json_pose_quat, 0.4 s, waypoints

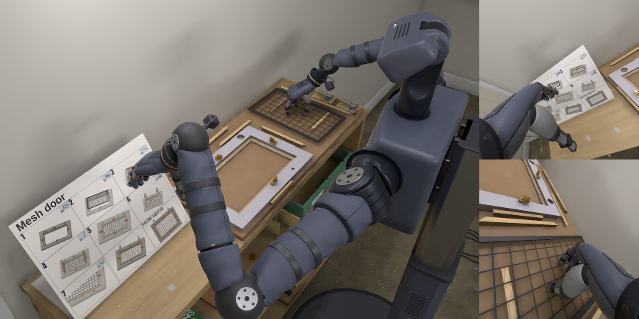R 497 -395 893, 0 0 -100, 80 60 0, 22, tips 15 21 124, 15 73 125, 6 44 70, -10 40 63, -21 39 56. L 482 373 1168, 0 0 -100, -100 0 0, 96, tips 15 12 123, 21 -106 124, 4 -106 125, -13 -107 122, -28 -104 102. Base. Camera -81 951 1954, 39 -64 -66, -85 -52 0
{"right": {"position": [0.497, -0.395, 0.893], "rotation": [0.001, -0.449, -0.894, 0.001], "gripper": 0.022, "thumb": [0.015, 0.021, 0.124], "index": [0.015, 0.073, 0.125], "middle": [0.006, 0.044, 0.070], "ring": [-0.010, 0.040, 0.063], "little": [-0.021, 0.039, 0.056]}, "left": {"position": [0.482, 0.373, 1.168], "rotation": [0.000, 0.708, -0.707, 0.000], "gripper": 0.096, "thumb": [0.015, 0.012, 0.123], "index": [0.021, -0.106, 0.124], "middle": [0.004, -0.106, 0.125], "ring": [-0.013, -0.107, 0.122], "little": [-0.028, -0.104, 0.102]}, "base": [0.000, 0.000, 0.000]}

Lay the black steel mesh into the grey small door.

{"right": {"position": [0.497, -0.394, 0.899], "gripper": 0.007, "thumb": [0.015, 0.026, 0.123], "index": [0.015, 0.069, 0.125], "middle": [0.006, 0.044, 0.069], "ring": [-0.010, 0.040, 0.061], "little": [-0.021, 0.040, 0.055]}, "left": {"position": [0.482, 0.374, 1.168]}}
